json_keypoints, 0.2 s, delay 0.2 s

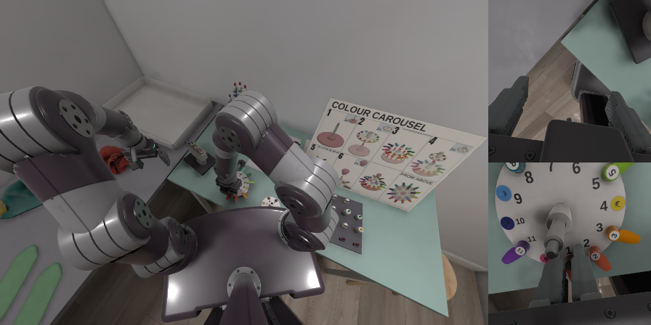R 271 15 44, 0 0 -100, -55 -83 0, 11. L 377 300 183, 1 0 -100, 0 -100 0, 94. Base. Camera 7 -8 745, 50 -7 -86, -14 -99 0
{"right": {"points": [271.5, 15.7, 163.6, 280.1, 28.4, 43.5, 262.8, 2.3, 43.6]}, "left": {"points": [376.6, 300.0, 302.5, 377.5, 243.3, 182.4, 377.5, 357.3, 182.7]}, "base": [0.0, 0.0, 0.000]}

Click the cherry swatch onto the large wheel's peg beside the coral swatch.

{"right": {"points": [271.4, 14.7, 163.8, 284.0, 34.6, 43.9, 258.6, -4.0, 43.8]}, "left": {"points": [376.9, 300.2, 302.6, 377.8, 243.5, 182.4, 377.8, 357.5, 182.7]}, "base": [-0.1, 0.3, 0.000]}
